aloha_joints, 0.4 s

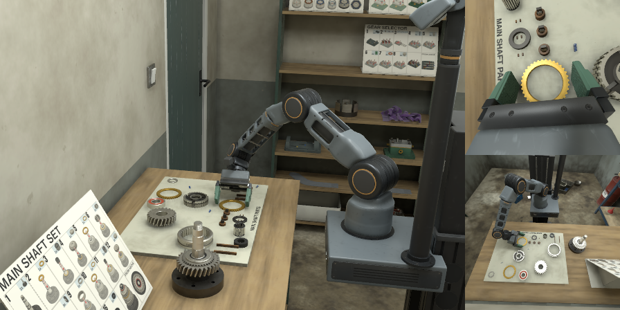R joints 34 52 86 42 80 35, 495 -141 36, 1 79 -61, 100 -1 0, 94. Torso joints 528. Base. Camera 269 1510 793, 13 -93 -34, -99 -15 2
[0.589, 0.906, 1.500, 0.734, 1.403, 0.608, 1.00, 0.528, 0.000, 0.000, 0.000]

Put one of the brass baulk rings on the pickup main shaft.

[0.589, 0.908, 1.500, 0.734, 1.400, 0.606, 0.57, 0.528, 0.000, 0.000, 0.000]
